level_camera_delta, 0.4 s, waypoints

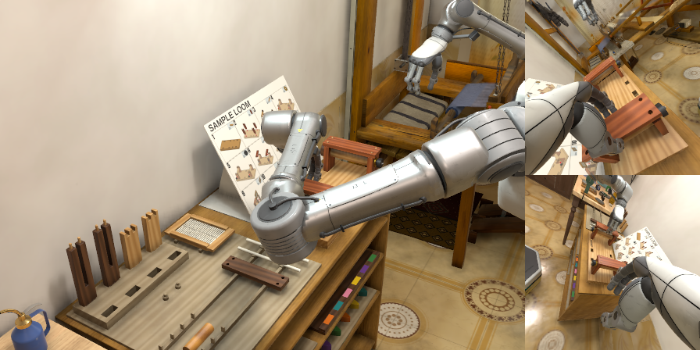R 469 675 1649, 0 100 0, -88 0 -48, 43, tips 14 21 134, 25 80 136, 7 80 135, -11 43 71. L 96 786 1292, 0 100 1, -52 1 -86, 47, tips 13 -19 134, 26 -82 135, 7 -83 135, -11 -47 60. Base. Camera 1678, -1 51 86, 100 2 0

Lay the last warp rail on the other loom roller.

R500500500500500500501t500500500i500500500r500500500 L500512500500500500485t499483497i498509499m499508498r500500500 B500500500
